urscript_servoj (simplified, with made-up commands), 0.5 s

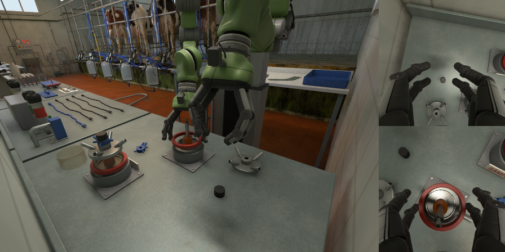R joints -39 -16 42 80 29 -103 132, 445 80 88, 32 18 -93, 49 -87 0, 122, tips 18 -69 147, 18 69 147, -18 58 149, -18 -58 149. L joints 9 -30 96 42 32 -102 122, 564 276 216, 40 7 -91, 16 -99 0, 46, tips 19 31 147, 18 -30 147, -18 -31 146, -18 31 147. Torso joints 827. Base. Camera 827 438 383, -67 -60 -44, -65 76 -4
right: servoj([-0.6861, -0.2734, 0.7378, 1.4031, 0.4999, -1.8009, 2.2953])
right: rq_move(8)
right: set_thumb([0.018, -0.069, 0.147])
right: set_index([0.018, 0.069, 0.147])
right: set_middle([-0.018, 0.058, 0.149])
right: set_ring([-0.018, -0.058, 0.149])
left: servoj([0.1588, -0.5185, 1.6796, 0.7357, 0.5506, -1.7776, 2.1211])
left: rq_move(163)
left: set_thumb([0.019, 0.031, 0.147])
left: set_index([0.018, -0.030, 0.147])
left: set_middle([-0.018, -0.031, 0.146])
left: set_ring([-0.018, 0.031, 0.147])
set_torso([0.827])
set_base([0.000, 0.000, 0.0000])

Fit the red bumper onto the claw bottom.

right: servoj([-0.6824, -0.2668, 0.7387, 1.3915, 0.5200, -1.8025, 2.2984])
right: set_thumb([0.018, -0.070, 0.147])
right: set_index([0.018, 0.069, 0.146])
right: set_middle([-0.018, 0.041, 0.150])
right: set_ring([-0.018, -0.041, 0.150])
left: rq_move(162)
left: set_index([0.018, -0.031, 0.147])
left: set_middle([-0.018, -0.031, 0.147])
set_base([0.000, 0.000, -0.0001])
